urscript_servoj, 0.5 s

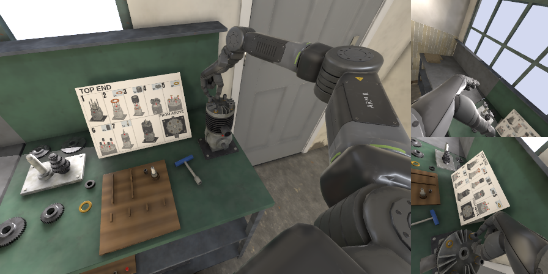R joints 96 56 -100 63 109 -60 -28, 570 -419 1060, -11 -6 -99, 86 50 -12, 9, tips 15 30 124, 15 66 126, 6 43 74, -10 41 65, -22 40 59. L joints 76 117 -17 132 103 -65 107, 280 353 1432, 71 -55 -43, -63 -78 -3, 96, tips 15 12 123, 21 -106 124, 4 -106 125, -13 -107 122, -28 -104 102. Torso joints 380. Base. Head -34 45. Camera 56 -43 1474, 59 -39 -71, -55 -83 0
servoj([1.6788, 0.9860, -1.7479, 1.0977, 1.9021, -1.0477, -0.4896]) # right
rq_move(230) # right
set_thumb([0.015, 0.030, 0.124]) # right
set_index([0.015, 0.066, 0.126]) # right
set_middle([0.006, 0.043, 0.074]) # right
set_ring([-0.010, 0.041, 0.065]) # right
set_little([-0.022, 0.040, 0.059]) # right
servoj([1.3223, 2.0498, -0.2928, 2.3041, 1.7965, -1.1338, 1.8657]) # left
rq_move(0) # left
set_thumb([0.015, 0.012, 0.123]) # left
set_index([0.021, -0.106, 0.124]) # left
set_middle([0.004, -0.106, 0.125]) # left
set_ring([-0.013, -0.107, 0.122]) # left
set_little([-0.028, -0.104, 0.102]) # left
set_torso([0.380])
set_base([0.000, 0.000, 0.0000])
set_head([-0.5873, 0.7909])

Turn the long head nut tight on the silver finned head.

servoj([1.6851, 1.0177, -1.7454, 1.2220, 1.8414, -1.0264, -0.3835]) # right
rq_move(234) # right
set_thumb([0.016, 0.030, 0.124]) # right
set_index([0.015, 0.064, 0.125]) # right
set_middle([0.007, 0.044, 0.074]) # right
servoj([1.3206, 2.0492, -0.2916, 2.3039, 1.7963, -1.1339, 1.8662]) # left
set_base([0.000, 0.000, -0.0022])
set_head([-0.5862, 0.7905])
